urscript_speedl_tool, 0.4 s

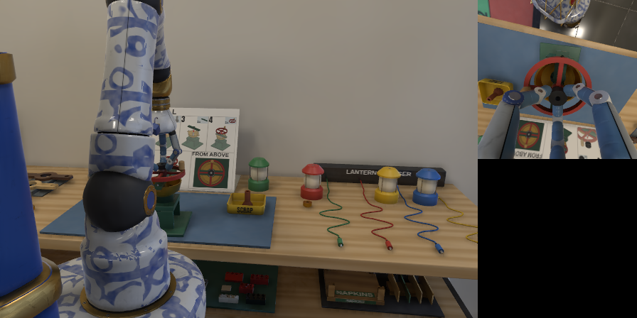R -203 320 1041, 1 100 0, -90 1 44, 23, tips 0 -19 146, 17 9 146, -16 10 146. Base. Camera 503, 0 28 96, 100 0 0

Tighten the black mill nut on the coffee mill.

speedl(in_tool([0.001, 0.001, 0.000, 0.00, 0.00, 2.05]), a=5)
rq_move(241)
set_thumb([0.000, 0.000, 0.000])
set_index([0.000, 0.000, 0.000])
set_middle([0.000, 0.000, 0.000])
set_base([0.000, 0.000, 0.000])
